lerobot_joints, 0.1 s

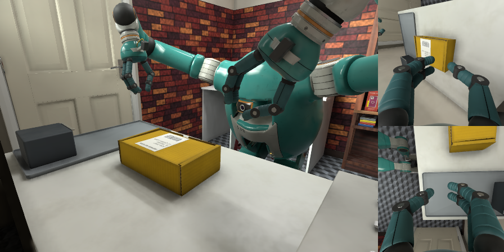R joints 141 88 -83 103 124 -92 48, 484 -229 172, -1 25 -97, 100 2 -1, 26, tips 0 -23 145, 12 21 147, -12 21 147. L joints 113 83 -54 93 129 -81 -46, 541 178 175, 2 -64 -77, -3 77 -64, 25, tips 0 22 146, 12 -20 147, -12 -20 147. Torso joints 299. Base. Camera 882 371 252, -69 -66 -30, -69 72 -2
{"right_j1.pos": 141.2, "right_j2.pos": 88.3, "right_j3.pos": -82.9, "right_j4.pos": 103.3, "right_j5.pos": 123.6, "right_j6.pos": -92.0, "right_j7.pos": 47.8, "right_grip.pos": 21, "right_thumb_x.pos": 0.0, "right_thumb_y.pos": -22.5, "right_thumb_z.pos": 145.5, "right_index_x.pos": 11.5, "right_index_y.pos": 20.9, "right_index_z.pos": 146.8, "right_middle_x.pos": -11.5, "right_middle_y.pos": 20.7, "right_middle_z.pos": 147.0, "left_j1.pos": 112.7, "left_j2.pos": 82.9, "left_j3.pos": -54.2, "left_j4.pos": 93.0, "left_j5.pos": 128.9, "left_j6.pos": -81.5, "left_j7.pos": -45.7, "left_grip.pos": 20, "left_thumb_x.pos": 0.0, "left_thumb_y.pos": 21.7, "left_thumb_z.pos": 145.5, "left_index_x.pos": 11.5, "left_index_y.pos": -20.3, "left_index_z.pos": 146.9, "left_middle_x.pos": -11.5, "left_middle_y.pos": -20.3, "left_middle_z.pos": 146.6, "t1.pos": 298.9, "forward.pos": 0.0, "left.pos": 0.0, "turn_left.pos": 0.0}

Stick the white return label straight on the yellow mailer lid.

{"right_j1.pos": 142.1, "right_j2.pos": 89.1, "right_j3.pos": -82.1, "right_j4.pos": 103.0, "right_j5.pos": 124.4, "right_j6.pos": -93.9, "right_j7.pos": 47.8, "right_grip.pos": 47, "right_thumb_x.pos": 0.0, "right_thumb_y.pos": -39.0, "right_thumb_z.pos": 145.4, "right_index_x.pos": 11.5, "right_index_y.pos": 38.4, "right_index_z.pos": 146.8, "right_middle_x.pos": -11.5, "right_middle_y.pos": 38.3, "right_middle_z.pos": 147.0, "left_j1.pos": 113.3, "left_j2.pos": 84.4, "left_j3.pos": -53.1, "left_j4.pos": 93.5, "left_j5.pos": 130.0, "left_j6.pos": -83.1, "left_j7.pos": -45.1, "left_grip.pos": 47, "left_thumb_x.pos": 0.0, "left_thumb_y.pos": 39.2, "left_thumb_z.pos": 145.4, "left_index_x.pos": 11.5, "left_index_y.pos": -38.0, "left_index_z.pos": 146.9, "left_middle_x.pos": -11.5, "left_middle_y.pos": -37.8, "left_middle_z.pos": 146.5, "t1.pos": 298.9, "forward.pos": -0.1, "left.pos": 0.0, "turn_left.pos": 0.0}
